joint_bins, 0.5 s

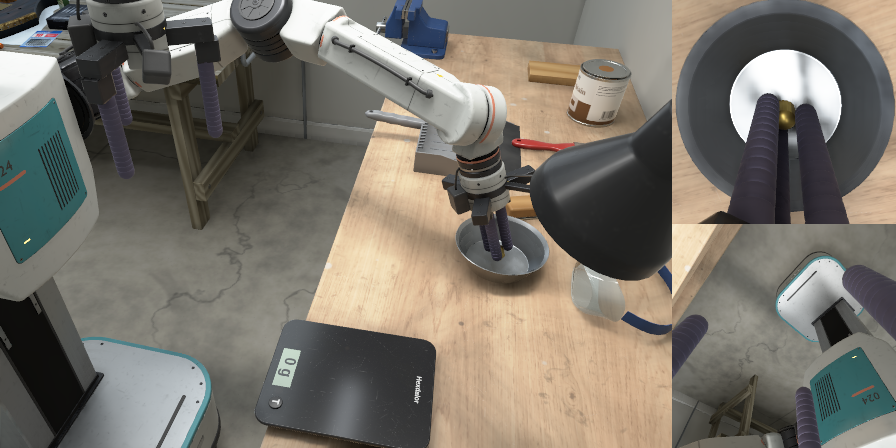R joints 153 35 71 100 98 126 -162, 423 -100 318, 0 0 -100, 0 -100 0, 116. L joints 113 15 53 54 -42 -73 47, 853 137 29, 34 -4 -94, -8 -100 2, 17. Torso joints 602. Camera 743 -582 644, -17 75 -64, 97 23 1

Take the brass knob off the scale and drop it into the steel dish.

128 128 128 128 128 128 128 255 128 128 128 127 128 128 128 89 128
